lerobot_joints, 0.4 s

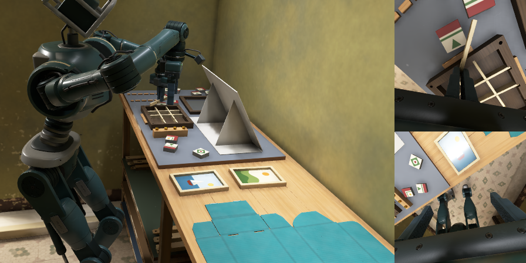R joints 117 35 -86 102 -64 103 -109, 398 -124 1176, 0 0 -100, 0 -100 0, 110. L joints 76 106 -86 110 -90 80 67, 283 531 942, 0 1 -100, 89 -46 -1, 5. Torso joints 411. Base. Camera 508 -1411 1590, -1 92 -38, 100 5 8
{"right_j1.pos": 116.9, "right_j2.pos": 35.4, "right_j3.pos": -86.4, "right_j4.pos": 102.4, "right_j5.pos": -63.9, "right_j6.pos": 103.3, "right_j7.pos": -109.1, "right_grip.pos": 100, "left_j1.pos": 76.5, "left_j2.pos": 105.8, "left_j3.pos": -86.3, "left_j4.pos": 110.2, "left_j5.pos": -90.3, "left_j6.pos": 80.1, "left_j7.pos": 66.9, "left_grip.pos": 4, "t1.pos": 410.7, "forward.pos": 0.0, "left.pos": 0.0, "turn_left.pos": 0.0}

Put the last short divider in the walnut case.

{"right_j1.pos": 116.8, "right_j2.pos": 35.5, "right_j3.pos": -86.5, "right_j4.pos": 102.5, "right_j5.pos": -64.0, "right_j6.pos": 103.2, "right_j7.pos": -109.1, "right_grip.pos": 100, "left_j1.pos": 75.2, "left_j2.pos": 95.6, "left_j3.pos": -83.5, "left_j4.pos": 119.8, "left_j5.pos": -93.2, "left_j6.pos": 82.1, "left_j7.pos": 62.2, "left_grip.pos": 0, "t1.pos": 411.0, "forward.pos": 0.1, "left.pos": -0.1, "turn_left.pos": 0.0}
